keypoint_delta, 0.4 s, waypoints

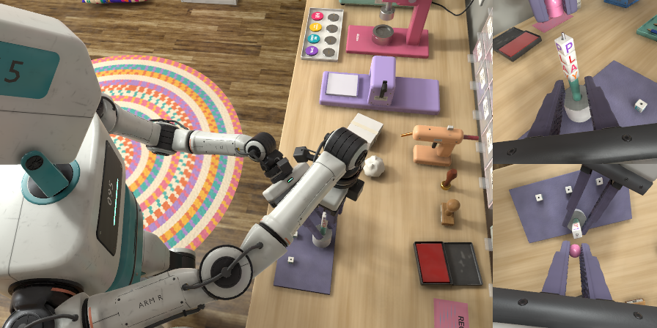R 119 929 458, 0 100 0, 55 0 84, 16. L 102 1040 469, 56 51 -65, -75 0 -66, 31. Base. Camera 1111, -7 84 54, 100 9 0

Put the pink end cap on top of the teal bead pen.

R492503506509499513491499486 L500500500 B500500500
